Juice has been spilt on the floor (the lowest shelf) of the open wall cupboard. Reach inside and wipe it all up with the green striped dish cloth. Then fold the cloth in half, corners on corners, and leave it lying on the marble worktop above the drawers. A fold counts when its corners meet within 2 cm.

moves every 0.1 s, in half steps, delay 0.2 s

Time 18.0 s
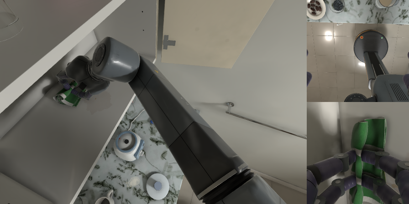C558 R433593332429564529560577476001t522492676i522513675m478511674r478490675e545551226 L499556124500600500537500593151t522588676i522412676m478412676r478588676e547535040

R507496499502500505500
R517480493504500511500
R528468485505500512500
R539460480504500509500
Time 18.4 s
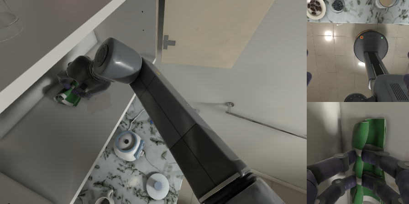C558 R434592332428562529558578476001t522493676i522513675m478511674r478491675e545550225 L499557124500600500537500593151t522588676i522412676m478412676r478588676e547535040

R553456475
R566458475499500497500
R573462479498500495500
R576470482496500494500e531464464
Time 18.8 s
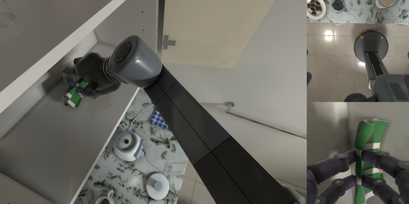C558 R444584327424558531554582478001t522493676i522513675m478511674r478491675e550542216 L499556124500600500537500593151t522588676i522412676m478412676r478588676e547535040

R586482485496500491500e534466468
R594490487496500489500e540462473
R600496488495498488500e543464477
R601500486494498486500e535474480
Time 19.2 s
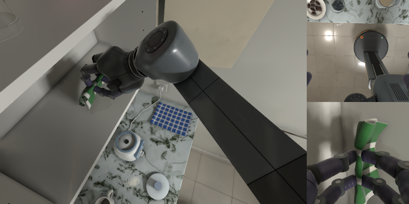C558 R462579323427562530557578477001t522493676i522513675m478511674r478491675e557534207 L499557124500600500537500593151t522588676i522412676m478412676r478588676e547535040

R601506495495500484500e528482485
R597510507493500483500
R592518517491500482500
R586522525491500482500
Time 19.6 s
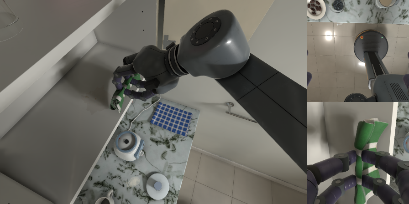C558 R484579321433569528564572474001t522493676i522513675m478511674r478491675e565527202 L499556124500600500537500593151t522588676i522412676m478412676r478588676e547535040

R569516524494500486500
R547512517495500488500
R525506508
hold
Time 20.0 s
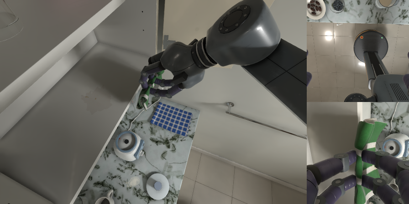C558 R500583326441577524572563471001t522493676i522513675m478511674r478491675e568526205 L499556124500600500537500593151t522588676i522412676m478412676r478588676e547535040

hold
hold
hold
hold
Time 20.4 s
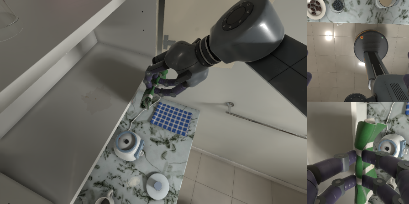C558 R502584326443579523573562470001t522493676i522513675m478511674r478491675e568526206 L499557124500600500537500593151t522588676i522412676m478412676r478588676e547535040

hold
hold
hold
hold
